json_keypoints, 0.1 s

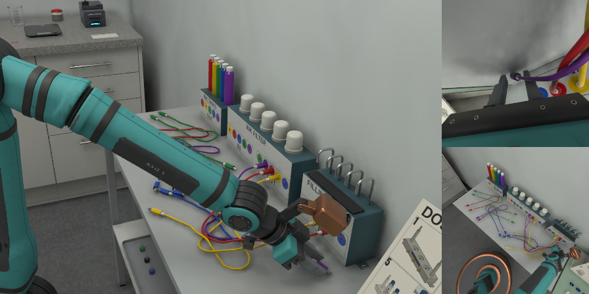R 701 -241 23, 71 -22 -67, 39 92 11, 32. Camera 240 -906 710, 29 84 -46, 95 -32 2
{"arm": {"points": [615.5, -214.5, 103.1, 690.5, -265.2, 20.2, 710.8, -217.4, 25.7]}}

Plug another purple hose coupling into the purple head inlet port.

{"arm": {"points": [615.7, -214.3, 102.1, 690.6, -265.0, 19.1, 710.9, -217.2, 24.6]}}
